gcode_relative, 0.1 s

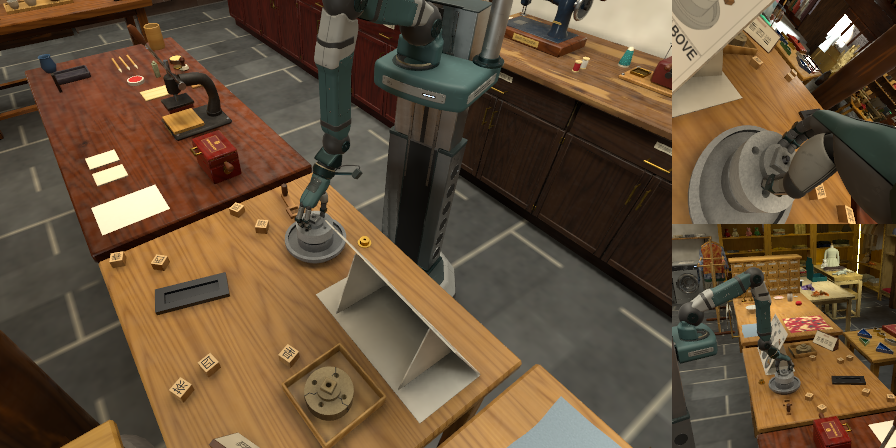R 519 -22 104, -1 -2 -100, 100 -5 -1, 45, tips 16 16 124, 22 76 125, 4 76 125. Base. Camera 1170 599 958, -55 -46 -70, -63 78 -1

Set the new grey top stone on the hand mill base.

G91 G1 X0.8 Y-0.1 Z-0.4 A1.1 B-0.5 C-1.8 S30.2
